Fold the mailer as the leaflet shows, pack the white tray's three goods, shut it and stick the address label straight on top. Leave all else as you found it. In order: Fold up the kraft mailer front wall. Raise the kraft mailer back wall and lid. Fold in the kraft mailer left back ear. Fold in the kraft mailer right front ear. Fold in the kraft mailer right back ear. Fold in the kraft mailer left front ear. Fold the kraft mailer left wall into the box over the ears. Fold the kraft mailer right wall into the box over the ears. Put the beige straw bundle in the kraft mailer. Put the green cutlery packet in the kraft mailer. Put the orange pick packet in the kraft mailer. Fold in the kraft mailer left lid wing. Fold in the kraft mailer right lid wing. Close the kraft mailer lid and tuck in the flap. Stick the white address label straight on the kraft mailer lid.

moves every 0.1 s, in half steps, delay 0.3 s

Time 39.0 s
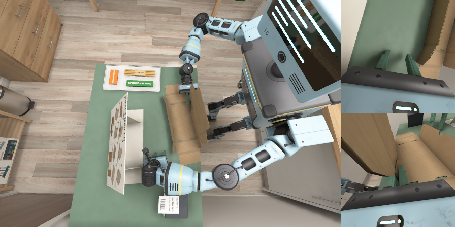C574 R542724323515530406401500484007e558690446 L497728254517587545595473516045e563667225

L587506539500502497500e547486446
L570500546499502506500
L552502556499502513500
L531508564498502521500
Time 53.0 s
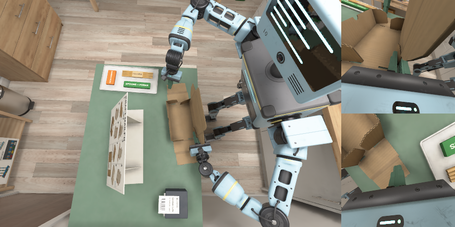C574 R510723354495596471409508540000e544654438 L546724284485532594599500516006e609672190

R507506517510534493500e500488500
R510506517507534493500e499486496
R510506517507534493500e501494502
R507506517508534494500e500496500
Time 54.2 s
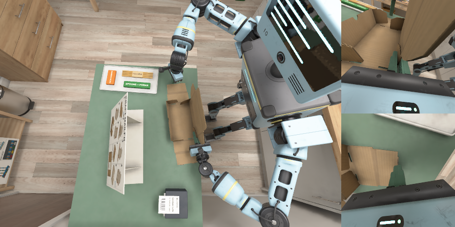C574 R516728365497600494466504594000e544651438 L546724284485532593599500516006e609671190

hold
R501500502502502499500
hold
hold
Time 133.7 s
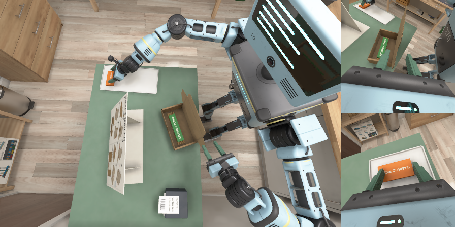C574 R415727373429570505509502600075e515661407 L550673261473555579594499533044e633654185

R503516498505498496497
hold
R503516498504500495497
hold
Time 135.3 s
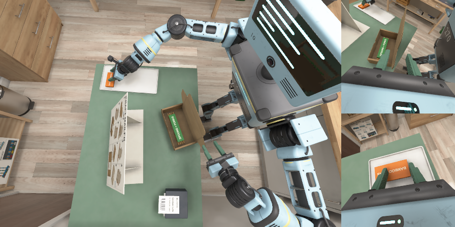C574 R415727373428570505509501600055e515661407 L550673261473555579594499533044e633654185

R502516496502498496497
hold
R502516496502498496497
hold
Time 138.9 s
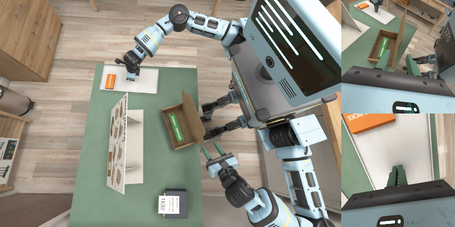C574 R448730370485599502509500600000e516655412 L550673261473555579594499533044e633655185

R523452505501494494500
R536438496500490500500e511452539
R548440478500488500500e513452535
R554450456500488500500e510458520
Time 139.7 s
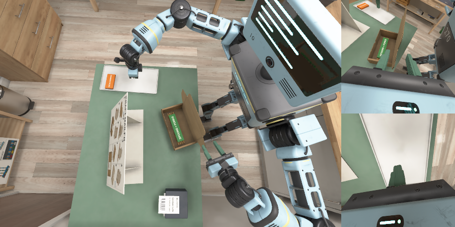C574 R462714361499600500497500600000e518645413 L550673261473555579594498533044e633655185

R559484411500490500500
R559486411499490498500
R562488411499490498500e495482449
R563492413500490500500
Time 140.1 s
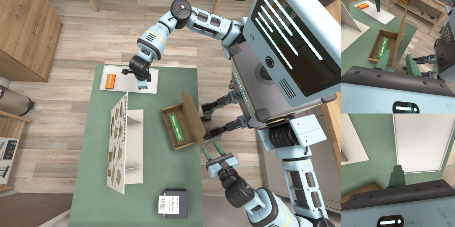C574 R477710340500600500488500599000e517642406 L550673261473555579594499533044e633655185

R566494413500490500500
R568500417500490500500
R571502417500490500500
R571504417499490498500
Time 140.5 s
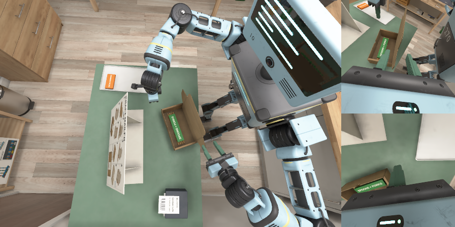C574 R492708321500600500481500598000e516639394 L550673261473555579594499533044e633655185

R570506420499490498500
R572506419500490500500e512492427
R570504423500490500500
R558504436500492500500
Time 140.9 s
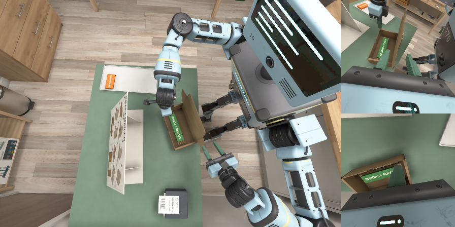C574 R508709303500600500473500596000e517639380 L550673261473555579594498533044e633655185

R542504455499494498500
R520502476
hold
R500500500
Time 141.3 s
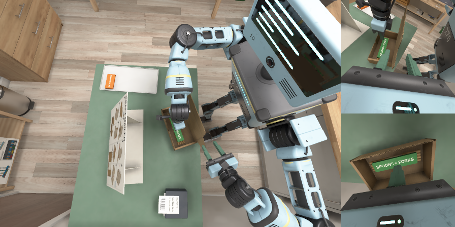C574 R519710291500600501468500595000e520638366 L550673261473555579594498533044e633655185

hold
R498496501500500500540
R489484505500500500540
R477472512500500503540
R455472530499504508540
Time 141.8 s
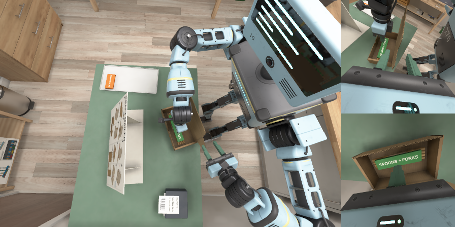C574 R519710290501600500468500595000e520638366 L550673261473555579594499533044e633655185

R437482546499508516540
R423494558498510518540
R418502564497508520540
R416506565497508520536
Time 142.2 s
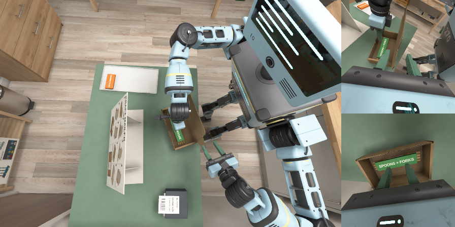C574 R512705295496600500470499595052e519635372 L550673261473555579594499533044e633655185

R417506567498510518500
R419504566498510518500
R419506566498508521500e500496552
R416506565498508521500e501498546
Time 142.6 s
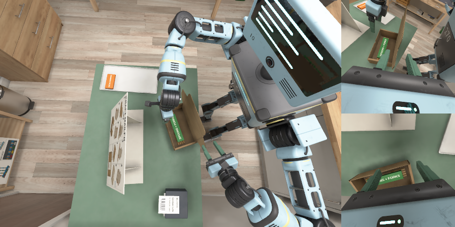C574 R491706310480598498478497598110e517634385 L550673261473555579594499533044e633655185

R416506565498508518500e502502543
R416506565498510518500
R417506567497510520500
R419510566497508520500
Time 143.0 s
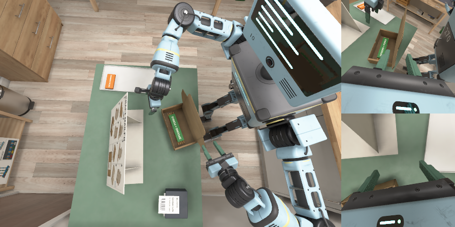C574 R475707323467594498484496599110e517634395 L550673261473555579594498533044e633655185

R417508567498508521500
R419508566498510521500
R419508566498510518500
R419508566498508518500e499516516
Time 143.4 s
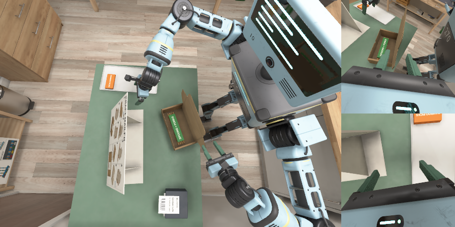C574 R454708339452588499492497600110e517638404 L550673261473555579594499533044e633655185

R419508566497508520500
R421510564498510521500
R422514563500510520500
R425522554497508517500
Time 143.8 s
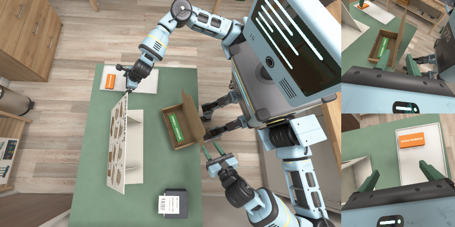C574 R436710353440580501500498600110e517642408 L550673261473555579594499533044e633655185

R434530542498506514500
R454536521
R471536504
R488522497
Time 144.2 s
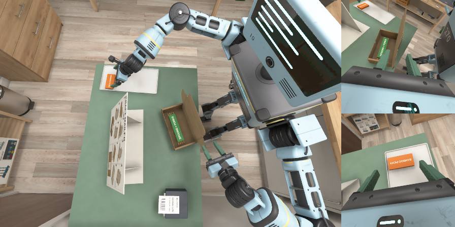C574 R420715365431572504506500600110e516650408 L550673261473555579594499533044e633655185

R498508497
hold
hold
R493516493
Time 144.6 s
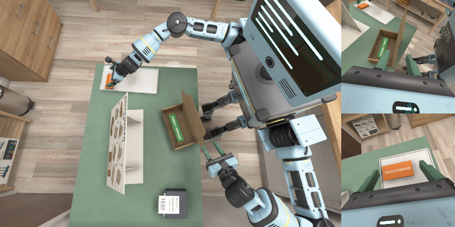C574 R416720366430571505506500600110e515655404 L550673261473555579594499533044e633655185

R485532486
R489534488
R495522496
R498514501
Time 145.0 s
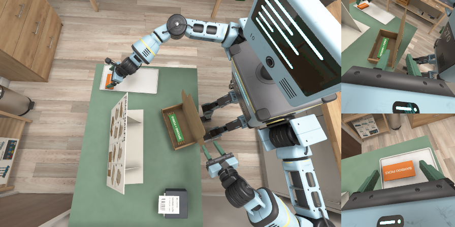C574 R415724364430571504506500600110e514658401 L550673261473555579594499533044e633655185

R501512502
R502508506
R502502513e500492507
R501502519
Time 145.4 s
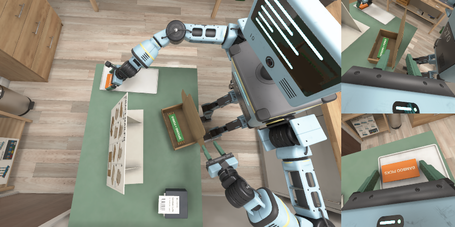C574 R414728364430571504506500600110e514661399 L550673261473555579594499533044e633655185

R500504517
R501508509
R501508504
R501506502
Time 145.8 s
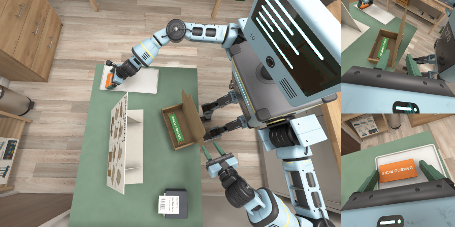C574 R414728367430571504506500600110e514660401 L550673261473555579594499533044e633655185

hold
hold
R500500500500500500497
hold
R500500500500500500497
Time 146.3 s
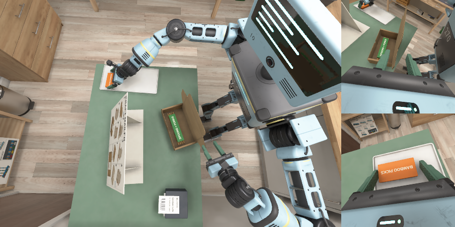C574 R414729368430571504506500600110e514661401 L550673261473555579594499533044e633655185

hold
R500500500500500500497
hold
R498500501500500500497
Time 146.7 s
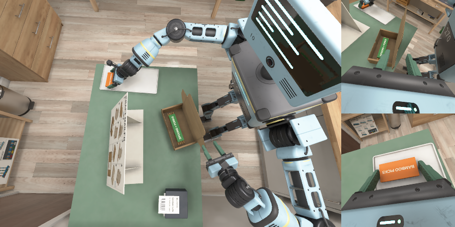C574 R414729368430571504506500600104e514661401 L550673261473555579594499533044e633655185

hold
hold
R502500499500500500497
R503492498
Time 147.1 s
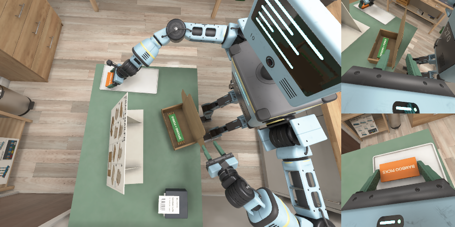C574 R414729368430571504506500600099e514661401 L550673261473555579594499533044e633655185

R507476500
R529472499
R563486494e511472556
R584498494e515482566
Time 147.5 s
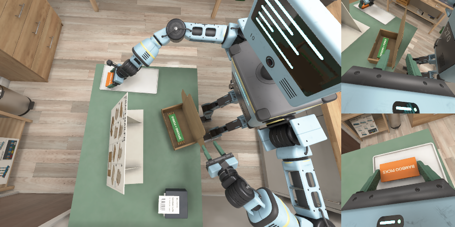C574 R415728367430571504506500600098e515659403 L550673261473555579594498533044e633655185

R590500492
R591500493
R593500492
R579508493500500497500e512492531
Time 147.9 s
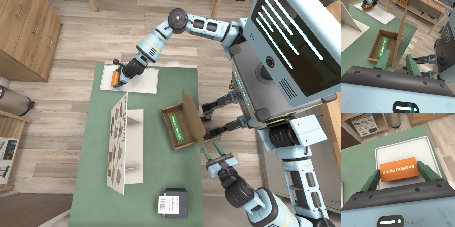C574 R432725367430571504506500600098e518654416 L550673261473555579594498533044e633655185

R551520495500500490500e504494509
R526526499500502480500
R510518500499502474500
R503510500496500471500
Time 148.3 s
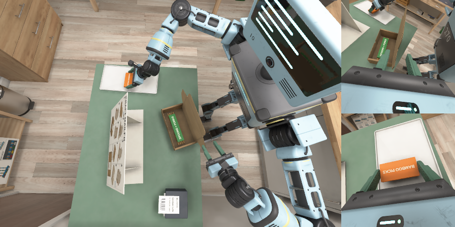C574 R447726365431572504506500600098e520652423 L550673261473555579594498533044e633655185

R503506500498500470500
R503506500498500470500
R503506500499500471500
R501506502498500470500
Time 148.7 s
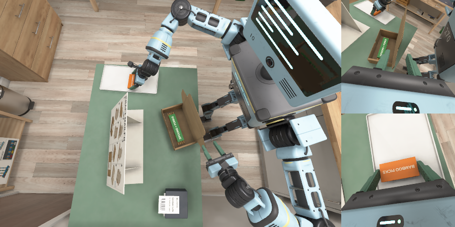C574 R449729365446584504507500600099e519651420 L550673261473555579594499533044e633655185

R501510502498500467500
R501510502500500466500
R501510502498500467500
R501510502498500467500
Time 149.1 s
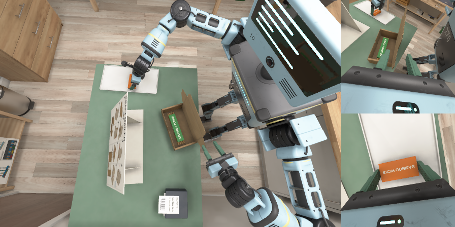C574 R450729365466594502507500600099e518652416 L550673261473555579594499533044e633655185

R500508503500500466500
R507496503499498471500
R519474506499496486500
R530450503502494496500
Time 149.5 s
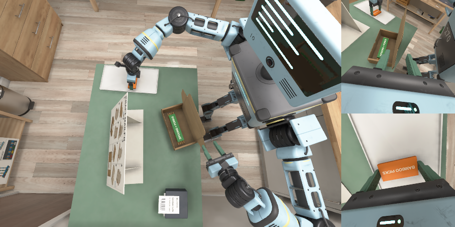C574 R450730365490600500506500600099e515656407 L550673261473555579594499533044e633655185

R539436492502490499500
R546440472500488500500e509456523
R551452451500490500500e509456509
R553468437500490500500e503468493
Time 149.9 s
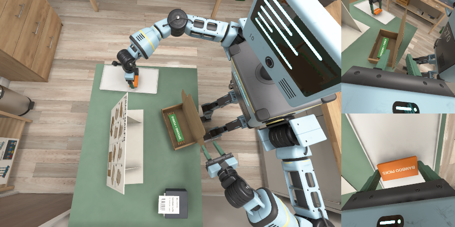C574 R456721365500600500501500600098e516651411 L550673262473555579594499533044e633655185

R556478423500490500500
R558484416499492498500
R556480413499490498500
R559486414500490500500
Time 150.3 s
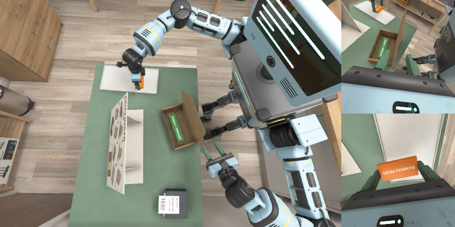C574 R468714352500600501493499600098e517644410 L550673261473555579594498533044e633655185

R559486414500490500500
R560486415500490500500
R561492417499490498500
R562496418499490498500
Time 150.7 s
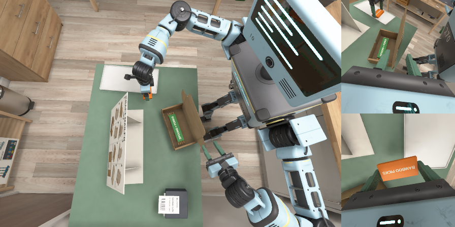C574 R480710335500600500487500599098e516641401 L550673261473555579594499533044e633655185

R566500420500490500500e502486442
R567502422500492500500
R569504421500492500500
R570506423500490500500
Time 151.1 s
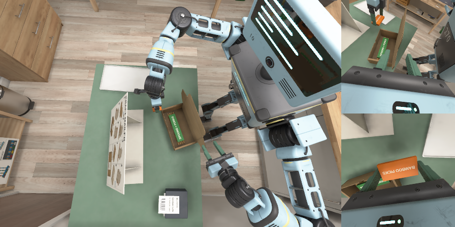C574 R493708317500600500479500598098e516639388 L550673261473555579594498533044e633655185

R568506424500490500500
R563504430499492498500
R550504447499494498500
R530502466498496501500
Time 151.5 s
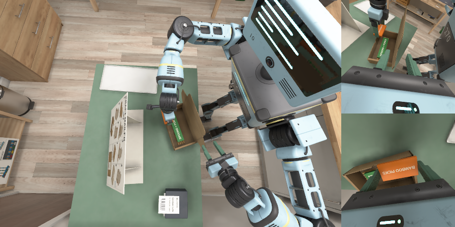C574 R511710298500600501471499596098e518639373 L550673261473555579594498533044e633655185

R512500486
R503500498
R500500500
hold
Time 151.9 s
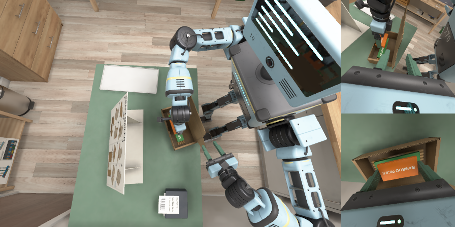C574 R518710290500600500468500595098e520639366 L550673261473555579594498533044e633655185

R500510500498498501500
R501534502496498508500
R504552502497500512500
R504556502497502510500
